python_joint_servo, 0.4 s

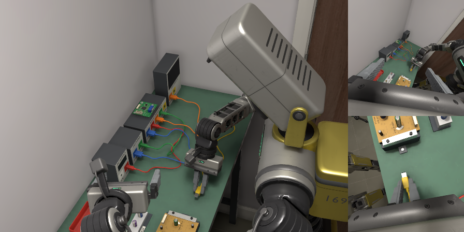R joints 22 47 -51 133 53 -80 -15, 291 -99 33, 7 39 -92, 99 -17 1, 15. L joints 47 56 -6 114 -58 85 -21, 379 186 400, 15 -89 -43, -98 -20 8, 110. Torso joints 466. Base. Camera 102 704 1071, 23 -72 -66, -97 -26 -6
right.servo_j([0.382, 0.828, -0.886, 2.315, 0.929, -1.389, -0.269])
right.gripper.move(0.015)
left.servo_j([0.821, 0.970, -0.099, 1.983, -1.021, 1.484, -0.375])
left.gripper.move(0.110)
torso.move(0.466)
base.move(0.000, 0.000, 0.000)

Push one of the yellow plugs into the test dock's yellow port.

right.servo_j([0.365, 1.005, -0.692, 2.383, 1.045, -1.374, -0.077])
right.gripper.move(0.000)
